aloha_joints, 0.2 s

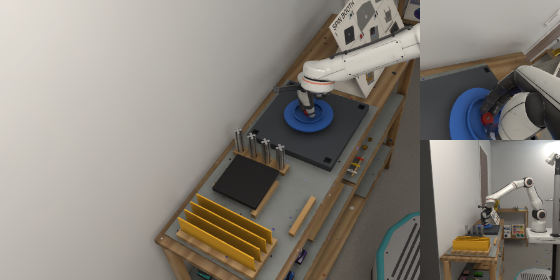R joints -20 16 103 -62 72 81, 630 72 86, 0 0 -100, 50 -87 0, 13, tips 7 49 175, 34 79 177, 9 87 178, -15 61 80, -31 60 73. Torso joints 455. Base. Camera 158 1031 1159, 47 -48 -74, -81 -57 -15
[-0.347, 0.285, 1.792, -1.087, 1.260, 1.417, 0.10, 0.007, 0.049, 0.175, 0.034, 0.079, 0.177, 0.009, 0.087, 0.178, -0.015, 0.061, 0.080, -0.031, 0.060, 0.073, 0.455, 0.000, 0.000, 0.000]

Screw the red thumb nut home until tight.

[-0.347, 0.284, 1.801, -1.084, 1.264, 1.426, 0.12, 0.008, 0.048, 0.174, 0.033, 0.081, 0.177, 0.008, 0.088, 0.178, -0.015, 0.062, 0.079, -0.031, 0.060, 0.073, 0.455, 0.000, 0.000, 0.000]
